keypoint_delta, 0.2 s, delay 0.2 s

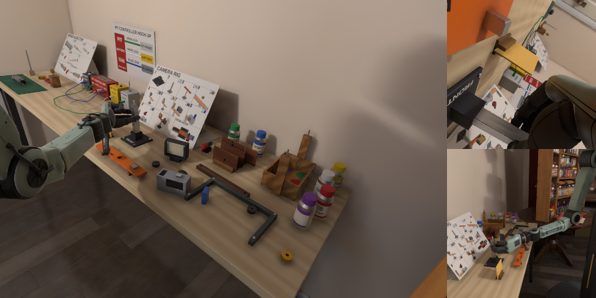R -341 437 968, 62 13 77, -78 -1 63, 17, tips 19 32 149, 30 67 150, 9 68 150, -14 52 68. Base. Camera 1354, 6 50 87, 99 -11 0

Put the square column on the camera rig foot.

R501505499488500509511501491t504523494i498487495m499491496r500500500 B500500500
